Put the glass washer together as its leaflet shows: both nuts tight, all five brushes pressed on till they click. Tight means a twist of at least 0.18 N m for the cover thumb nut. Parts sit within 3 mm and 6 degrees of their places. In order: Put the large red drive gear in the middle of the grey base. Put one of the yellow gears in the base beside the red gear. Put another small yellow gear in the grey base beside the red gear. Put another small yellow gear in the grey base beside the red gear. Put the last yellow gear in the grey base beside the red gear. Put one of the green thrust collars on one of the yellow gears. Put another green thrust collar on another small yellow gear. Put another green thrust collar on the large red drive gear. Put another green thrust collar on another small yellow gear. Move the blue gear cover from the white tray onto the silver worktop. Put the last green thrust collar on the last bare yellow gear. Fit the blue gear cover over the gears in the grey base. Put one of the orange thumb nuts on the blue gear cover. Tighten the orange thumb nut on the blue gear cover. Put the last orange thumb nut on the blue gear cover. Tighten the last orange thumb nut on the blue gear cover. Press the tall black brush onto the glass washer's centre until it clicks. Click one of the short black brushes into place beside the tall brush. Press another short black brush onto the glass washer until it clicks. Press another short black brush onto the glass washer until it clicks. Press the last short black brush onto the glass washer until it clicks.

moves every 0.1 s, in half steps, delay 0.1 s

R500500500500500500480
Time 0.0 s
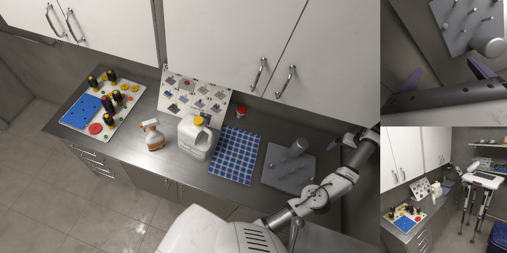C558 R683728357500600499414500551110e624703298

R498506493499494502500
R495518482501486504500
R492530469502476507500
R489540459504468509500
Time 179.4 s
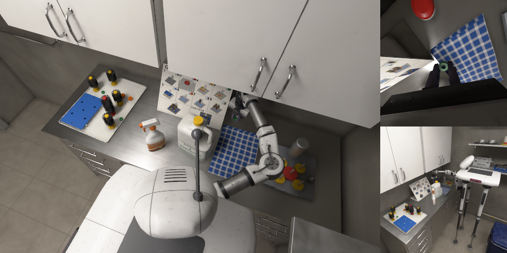C558 R569748415500600500579500439020e584694325

B500492500
hold
hold
hold
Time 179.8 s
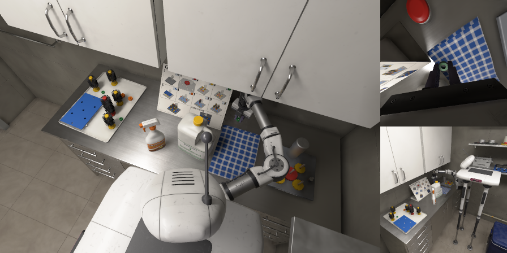C558 R573748413500600500579500439020e588694324

hold
hold
hold
hold
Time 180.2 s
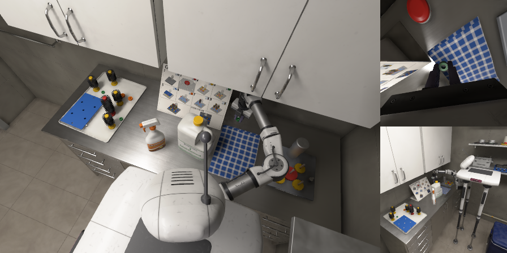C558 R572748414500600500579500439020e587694324

R520502481500498500500
R543504458500494500500
R566504433500492500500
R576504422500490500500
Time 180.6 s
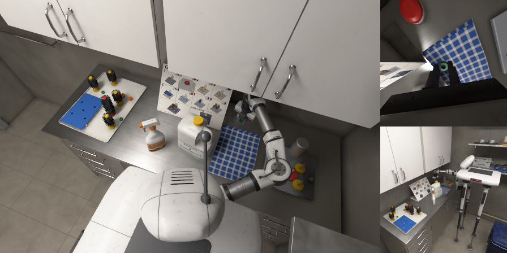C558 R578748408500600500581500441020e589694320

R583506417500490500500
R585506418500488500500
R589506419498488499500
R591506421499490498500
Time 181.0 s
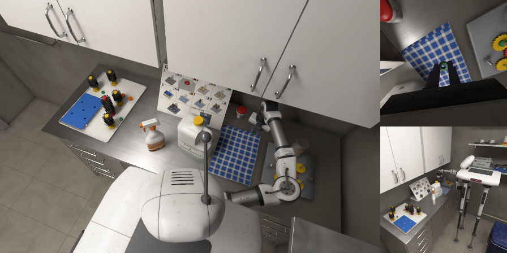C558 R592749394499600500584501446020e594696303

R594508424501490498500
R597508429500488500500
R602508433498488499500
R603506437498490499500
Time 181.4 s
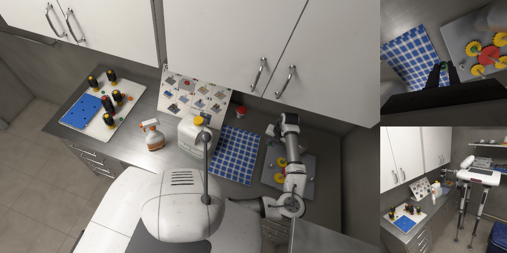C558 R614751377499600500589501454020e595698289

R605506442501490498500
R608508449501488498500
R609508452501488498500
R609508454499490498500
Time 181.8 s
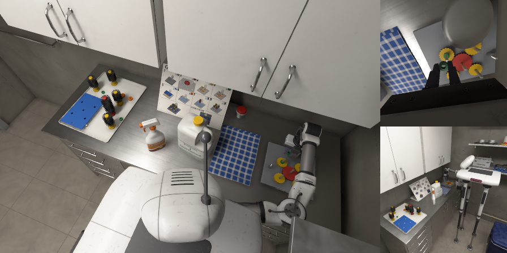C558 R635752366499600500592501462020e596701285

R600510455499490498500
R585516464499492498500
R556526476501494498500
R530534490
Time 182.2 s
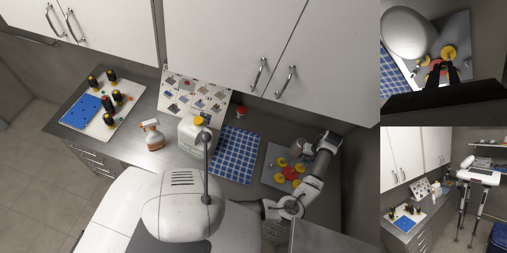C558 R654754358500600500595500467020e597704288

R509526496
hold
hold
hold
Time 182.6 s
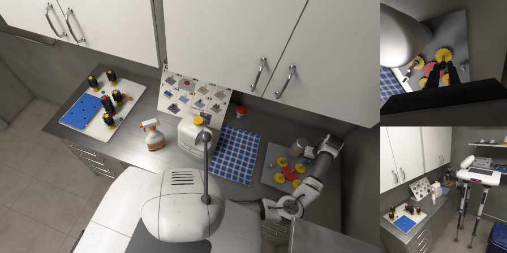C558 R656758357500600500595500468020e597706288

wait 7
R498508499
R498518499
R501526498
R501530498
